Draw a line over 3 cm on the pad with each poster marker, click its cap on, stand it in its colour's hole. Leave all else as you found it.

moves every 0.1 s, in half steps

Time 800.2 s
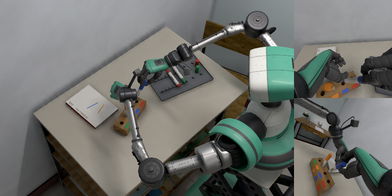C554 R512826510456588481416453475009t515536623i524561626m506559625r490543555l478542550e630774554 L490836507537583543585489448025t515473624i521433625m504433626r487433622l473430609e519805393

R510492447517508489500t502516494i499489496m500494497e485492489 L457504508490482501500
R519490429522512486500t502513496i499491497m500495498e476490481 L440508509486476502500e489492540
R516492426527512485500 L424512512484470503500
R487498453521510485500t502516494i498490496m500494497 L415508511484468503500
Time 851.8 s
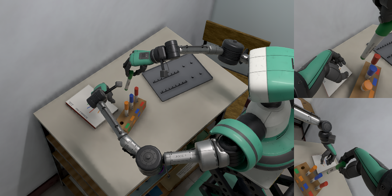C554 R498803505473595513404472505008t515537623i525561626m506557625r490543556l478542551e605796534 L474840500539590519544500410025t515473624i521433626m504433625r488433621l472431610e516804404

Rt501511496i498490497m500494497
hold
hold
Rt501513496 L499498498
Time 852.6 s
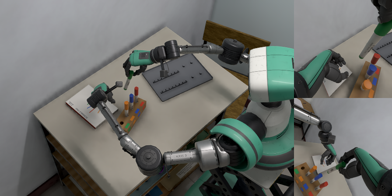C554 R498803506473595512404472505008t515536624i525561626m506557625r490543556l478542551e605796534 L474840500538591518544499410025t515473624i521433626m504433625r488433621l472431610e516803404

B501522516
R496500493502500499500 B502534525
R490502488 B503536527
B502529522
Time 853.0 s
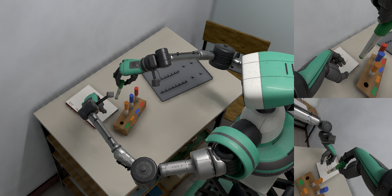C554 R486804489472595511404472499008t515536624i525561626m506557625r490543556l478542551e591796524 L462840483537591520549499413025t515473624i521433626m504433625r488433621l472431610e511803389

hold
hold
hold
hold
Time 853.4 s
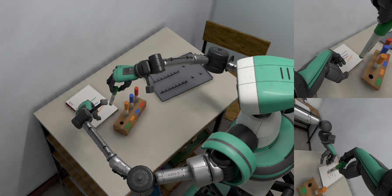C554 R483803485472595510404472497008t515536624i525561626m506557625r490543556l478542551e587796521 L460840478537591521551500414025t515473624i521433626m504433625r488433621l472431610e509803385

hold
hold
hold
hold
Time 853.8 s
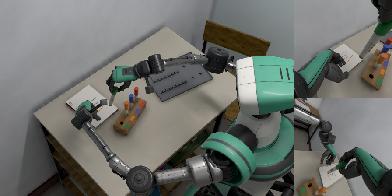C554 R482804484472596511404472497008t515536624i525561626m506557625r490543556l478542551e587796521 L459840477537591521551499414025t515473624i521433626m504433625r488433621l472431610e509803385

hold
hold
hold
hold
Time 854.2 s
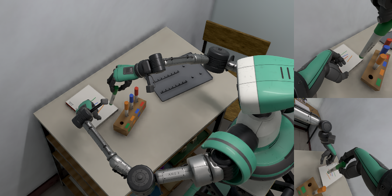C554 R483803485472595510404472497008t515536624i525561626m506557625r490543556l478542551e587796521 L459840478537591521551499414025t515473624i521433626m504433625r488433621l472431610e509803385

hold
R503500500
R509514495e506498510
R515530490t502513495i497492497e511498519
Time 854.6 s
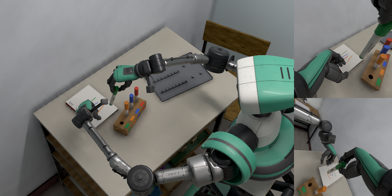C554 R483804484472595510404472497008t515536624i525561626m506557625r490543556l478542551e588796522 L459840478537591521551499414025t515473624i521433626m504433625r488433621l472431610e509803385

R522542486e514510522
R527548485
R528552484
R527552485
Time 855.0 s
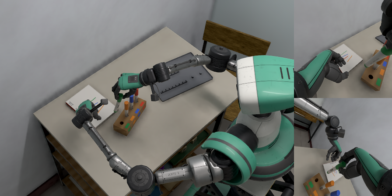C554 R488814482472595511404472497009t515536623i525561626m506557625r490543556l478542551e591800526 L459840478537591521551499414025t515473624i521433626m504433625r488433621l472431610e509804385

R527554485
R526552484500500497500
R524546485
R521538488
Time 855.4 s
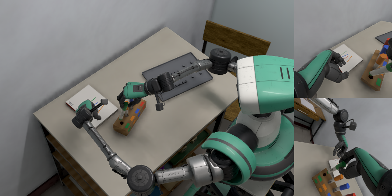C554 R493824478473596511404473497009t515536623i525561626m506557625r490543556l478542551e593806528 L459840478537591521551499414025t515473624i521433626m504433625r488433621l472431610e509804385

R513524494
hold
R500500500
hold
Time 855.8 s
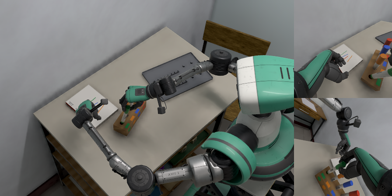C554 R495827478473596511404473497009t515536623i525561626m506557625r490543556l478542551e594808528 L459840478537591521551499414025t515473624i521433626m504433625r488433621l472431610e509804385

hold
hold
R498504504500500503500
R498512507498500504500
R498516507498502504500
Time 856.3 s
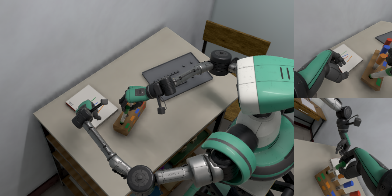C554 R494829478471595510404471497009t515536623i525561626m506557625r490543556l478542551e595809529 L459840478537591521551499414025t515473624i521433626m504433625r488433621l472431610e509804385

R500512503e507502505
R503506497
R506504498
R503504497499498496500
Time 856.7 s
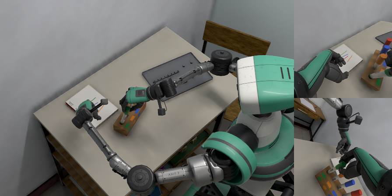C554 R495830478471595510404471498009t515536623i525561626m506557625r490543556l478542551e595810529 L459840478537591521551499414025t515473624i521433626m504433625r488433621l472431610e509803385

R497502503496498493500
R484500509493500485500
R472500516489500481500t500514495
R463500518488500476500
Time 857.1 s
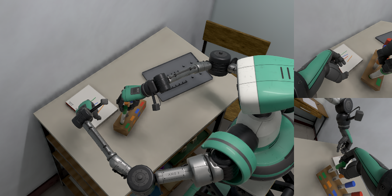C554 R491831480481598505402481499009t515536623i525561626m506557625r490543556l478542551e593808527 L459840478537591521551499414025t515473624i521433626m504433625r488433621l472431610e509803385

R466502518486500478500
R479500510491500486500t501516494i498490497m500493497
R493500504t501514495i499491497m500494497
hold
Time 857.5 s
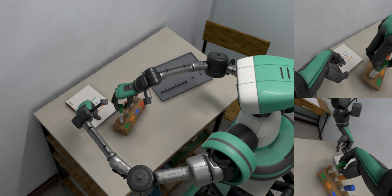C554 R488832482490600500400490499008t515536623i525561626m506557625r490543556l478542551e590806523 L459840478537591521551499414025t515473624i521433626m504433625r488433621l472431610e509803385

hold
Rm500494498
hold
R501504502
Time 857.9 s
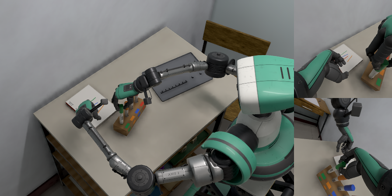C554 R488832482490599500401490500008t514536623i526561626m506557625r490543556l478542551e590806523 L459840478537591521551499414025t515473624i521433626m504433625r488433621l472431610e509803385

R501512502
R500522500
R500526500
R500526500
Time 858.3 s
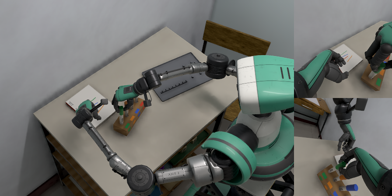C554 R488836482490599500401490500008t514536623i526561626m506557625r490543556l478542551e590808523 L459840478537591521551499414025t515473624i521433626m504433625r488433621l472431610e509803385

R502526499
R502520499
hold
hold
hold
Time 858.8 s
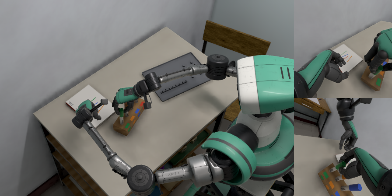C554 R488839482490599500401490499008t514536623i526561626m506557625r490543556l478542551e591810523 L459840478537591521551499414025t515473624i521433626m504433625r488433621l472431610e509803385

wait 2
R501502502t503513496i497492498m500493497
hold
R500502500
Rt502516494i497490497m500492496
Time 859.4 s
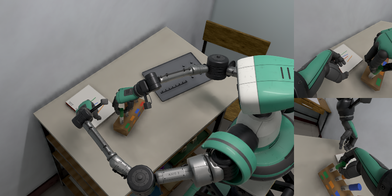C554 R488839482490599500401490499008t516536623i525561626m506557625r490543556l478542551e591810523 L460840478537591521551499414025t515473624i521433626m504433625r488433621l472431610e509803385

Rt502518493i497489496m499491495
Rt502520492i497487496m499490495
Rt501510497i499494498m500495498
Rt500499500i501500500m501501500
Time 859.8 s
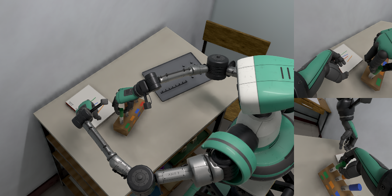C554 R488839482490599500401490499008t515536623i526562626m505557625r490543556l478542551e591810523 L460840478537591521551499414025t515473624i521433626m504433625r488433621l472431610e509803385

Ri500501500m501502500
Rt500498500i499502500m500502500
Rt500498500i499502500m500502500
R500500500t500497500i499503500m500503500
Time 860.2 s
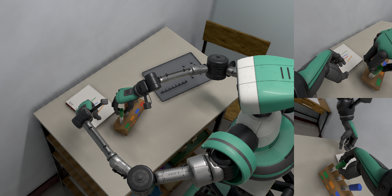C554 R488840482490599500401490499013t516534623i525564626m506559625r490543556l478542551e591810523 L459840478537591521551499414025t515473624i521433626m504433625r488433621l472431610e509803385

Rt500491500i499508499m500511500r500499504l500499503
Rt500492501i499506499
Rt500495501i499503499m500506501r500498507l501498506
Ri499499500l500499504
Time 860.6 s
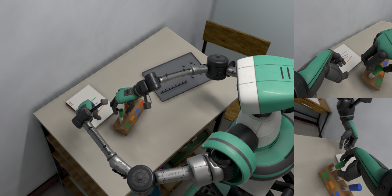C554 R488840482490599500401490499029t515526624i524570625m506569625r490541562l479540555e591810523 L459840478537591521551499414025t515473624i521433626m504433625r488433621l472431610e509803385

Rr500501503l500500503
Rt500499500r500500502l500500502
Ri500499500r500500502
hold
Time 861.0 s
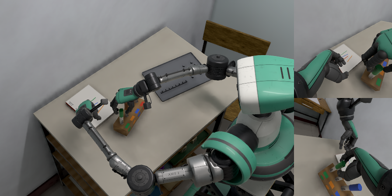C554 R488840482490599500401490499028t515525624i523569626m506568626r490541565l478540558e591810523 L459840478537591521551499414025t515473624i521433626m504433625r488433621l472431610e509803385

R500486500l500500501
R500464500r500499501
R515444496e498472510
R539438491
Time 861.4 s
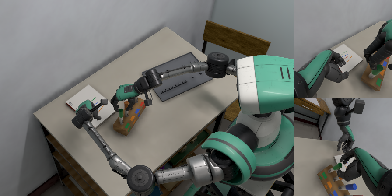C554 R490832481490599500401490500029t515525624i524568626m506568626r490540566l478540559e590807523 L459840478537591521551499414025t515473624i521433626m504433625r488433621l472431610e509803385

R568448482l501499501
R593464474
R599480472500500497500
R586488478
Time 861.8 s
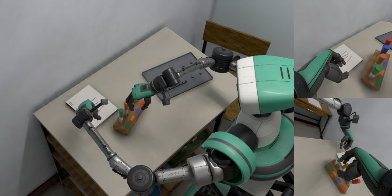C554 R507825477489599500401489500029t515525624i524568626m506568626r490540566l479539560e596807531 L460840478537591521551499414025t515473624i521433626m504433625r488433621l472431610e509804385

R555492485
R525498492
hold
hold
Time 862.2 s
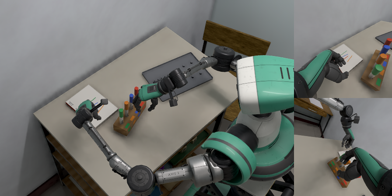C554 R512825476490600500400490500029t515525624i524568626m506568626r490540566l479539560e598807533 L459840478537591521551499414025t515473624i521433626m504433625r488433621l472431610e509804385

hold
hold
hold
hold
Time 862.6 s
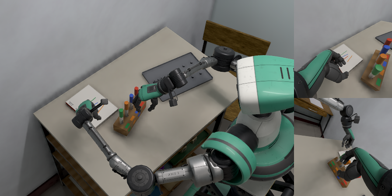C554 R512825476490600500400490500029t515525624i524568626m506568626r490540566l479539560e598807533 L459840478537591521551499414025t515473624i521433626m504433625r488433621l472431610e509804385

hold
hold
hold
hold
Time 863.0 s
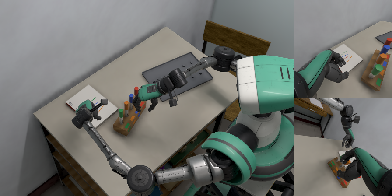C554 R512825476490600500400490500029t515525624i524568626m506568626r490540566l479539560e598807533 L459840478537591521551499414025t515473624i521433626m504433625r488433621l472431610e509804385

done
